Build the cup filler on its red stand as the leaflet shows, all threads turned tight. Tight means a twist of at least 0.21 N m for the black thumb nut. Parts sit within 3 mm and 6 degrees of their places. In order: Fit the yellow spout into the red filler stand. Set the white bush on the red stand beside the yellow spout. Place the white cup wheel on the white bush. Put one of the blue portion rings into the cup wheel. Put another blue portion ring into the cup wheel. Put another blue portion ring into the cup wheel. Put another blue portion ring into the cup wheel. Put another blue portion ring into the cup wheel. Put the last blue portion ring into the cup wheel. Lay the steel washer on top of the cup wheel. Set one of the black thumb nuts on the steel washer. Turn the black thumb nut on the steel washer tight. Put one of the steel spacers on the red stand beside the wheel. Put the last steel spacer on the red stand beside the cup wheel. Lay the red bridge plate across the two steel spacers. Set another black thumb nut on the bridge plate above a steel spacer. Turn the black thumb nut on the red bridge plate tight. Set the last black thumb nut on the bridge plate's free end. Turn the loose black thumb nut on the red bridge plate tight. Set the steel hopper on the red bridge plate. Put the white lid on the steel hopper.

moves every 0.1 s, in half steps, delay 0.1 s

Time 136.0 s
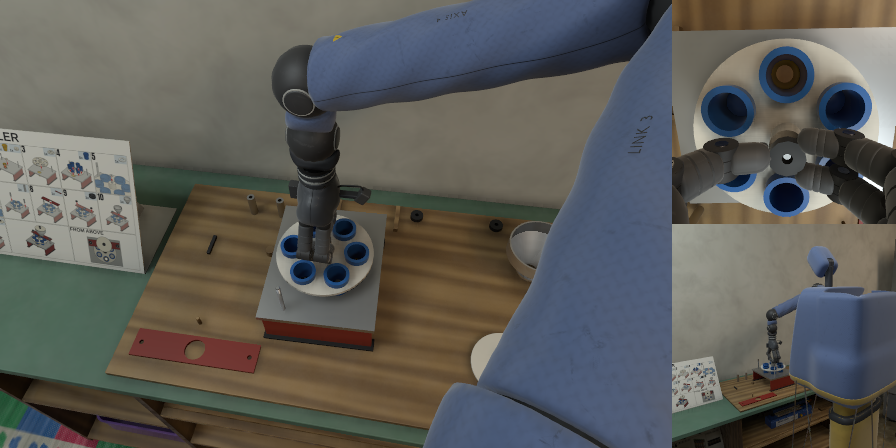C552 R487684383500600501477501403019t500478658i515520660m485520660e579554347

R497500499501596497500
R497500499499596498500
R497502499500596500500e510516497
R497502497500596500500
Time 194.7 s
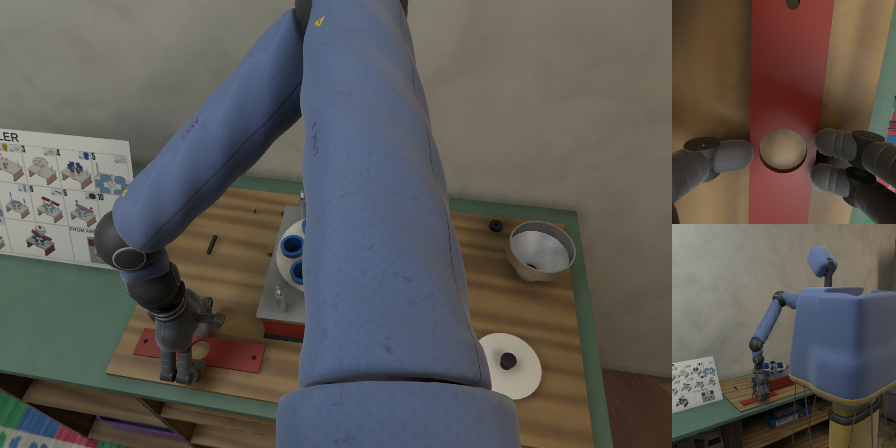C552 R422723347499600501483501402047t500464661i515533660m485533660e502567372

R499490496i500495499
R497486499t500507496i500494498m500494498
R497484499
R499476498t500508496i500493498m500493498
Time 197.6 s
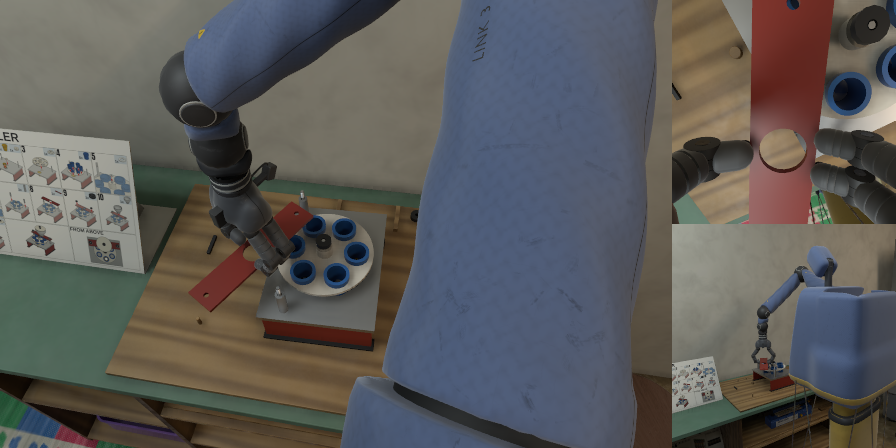C552 R458676374500600500580500440046t500464660i515533661m485533661e543525355

R549504539501442497500e546524491
R534502527501452497500e539528496
R525502519499466498500e528520497
R511500509500482500500
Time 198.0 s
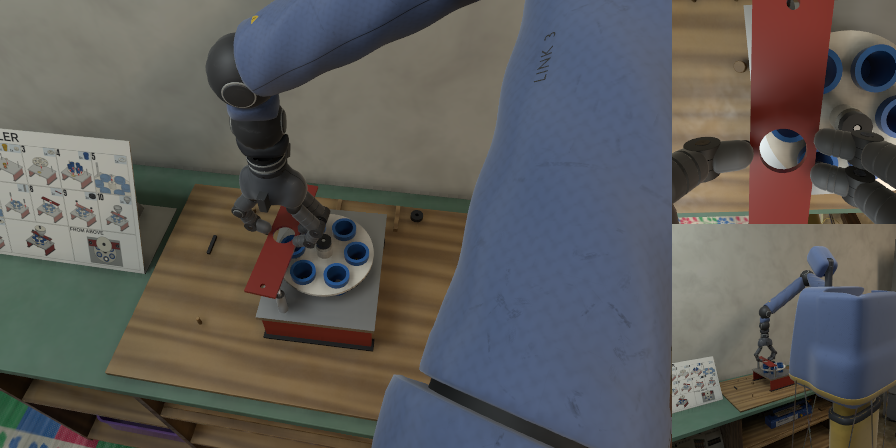C552 R470677383501600501597499477046t500464660i515533661m485533661e555531353

hold
R497500497
R497500497501502497500
hold
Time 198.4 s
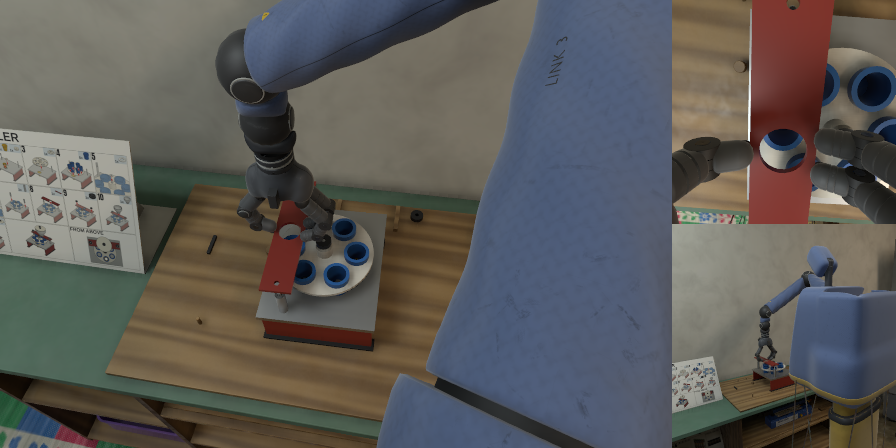C552 R471677385501600501599499485046t500464660i515533661m485533661e556532353

hold
R497504499
R497510499500498500500
R497512499
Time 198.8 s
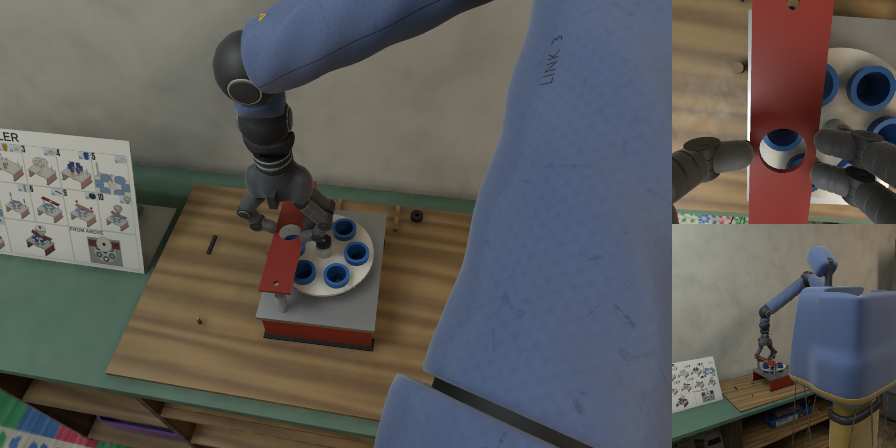C552 R471678385502600501599498484046t500464660i515533661m485533661e556532353

R499510498
R499508498
R497508499
R497510499
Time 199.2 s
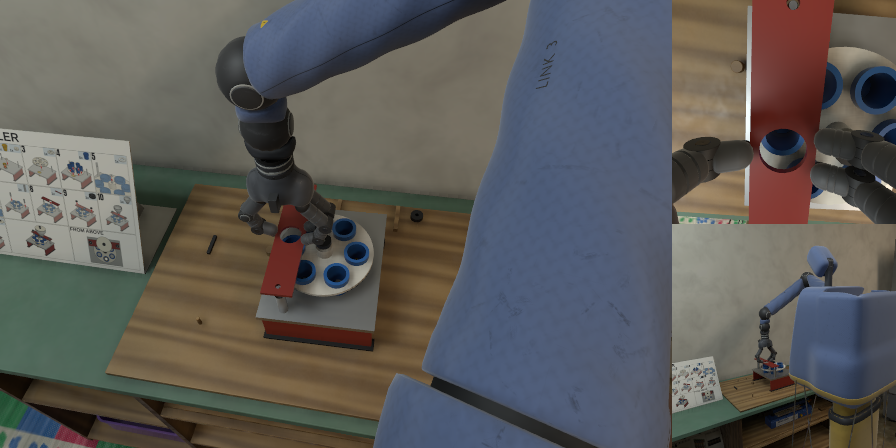C552 R472680385502600501599498485046t500464660i515533661m485533661e555534354

R497510499
R499508498
R499508496
R497510497
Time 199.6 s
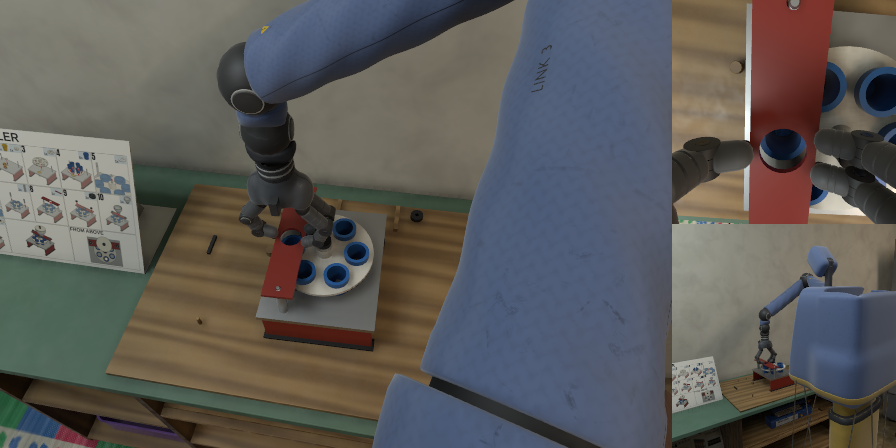C552 R472682385502600501599498485046t500464660i515533661m485533661e555535355

R497510497
hold
hold
hold
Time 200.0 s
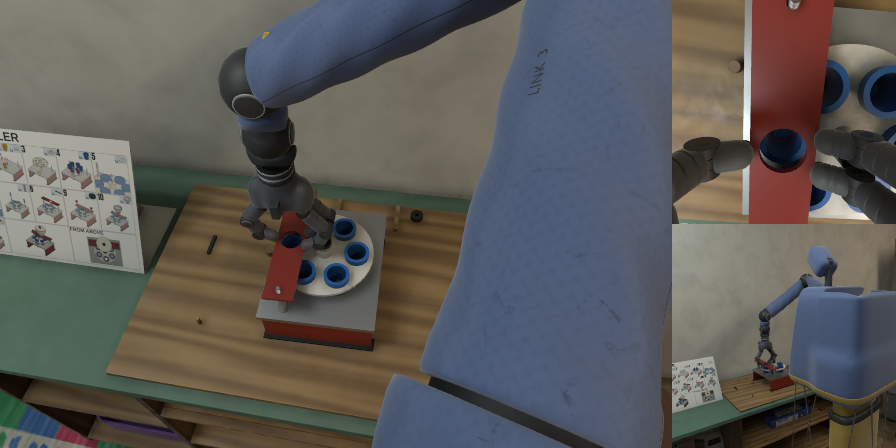C552 R471684385502600501599498485046t500464660i515533661m485533661e555537355

Rt500513495i500490497m500489496
Rt500504499i500496499m500496499
R497496499t500499501i500501500m500501500
R499492498t500498503i500503500m500503500
R499482498t500497505i500504501m500504501
R504474501500502500500t500499500i500505503m500505503
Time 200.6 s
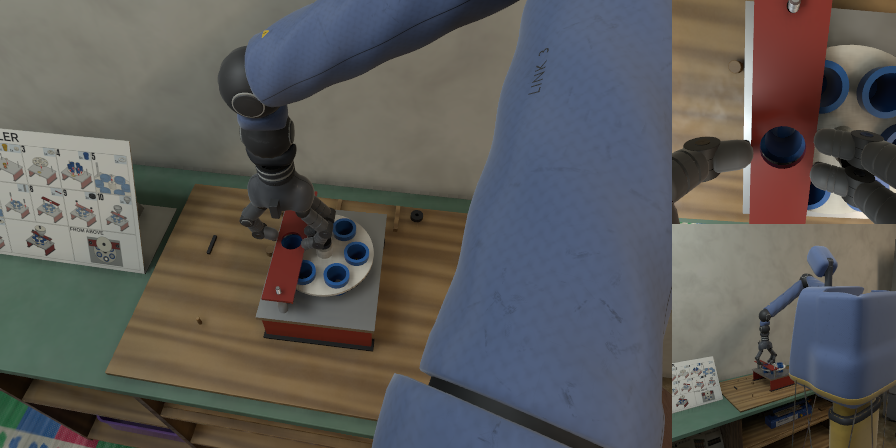C552 R472683385502600501599498485047t500463661i515533661m485533661e555536355

R523468507500512500500i500503503m500503503
R548470512501524502500i500501502m500501502e547482470
R571488519501538502500e567504467
R588508524500548500500e589552471
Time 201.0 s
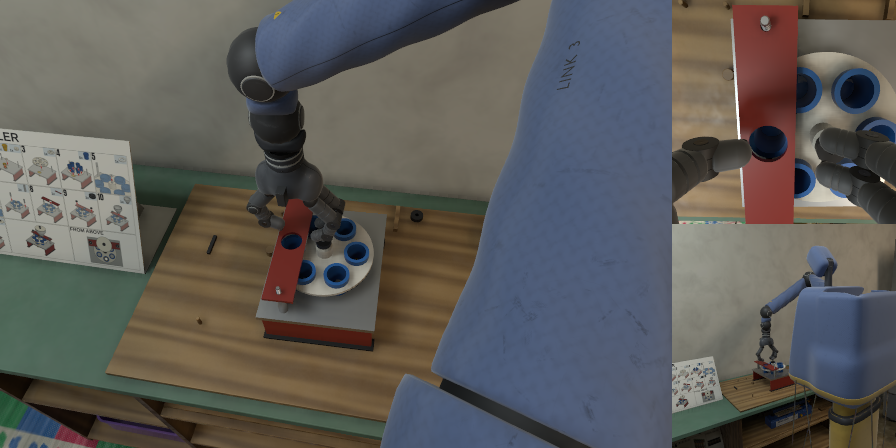C552 R477677386501600501597499476053t500462662i515538664m485538664e561532351

R595524526500554500500t500499501e591564470
R595532526500554500500
R590534525501554497500
R592536525501554497500
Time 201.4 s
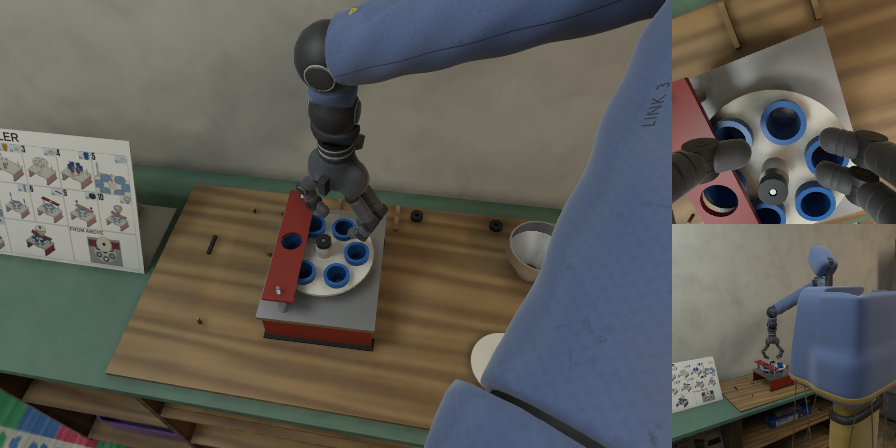C552 R498681392500600500581500442053t500462662i515537664m485537664e579543344

R592536525502552499500
R593536526502554499500e564562464
R595536526502554499500e562564463
R595538526502554499500
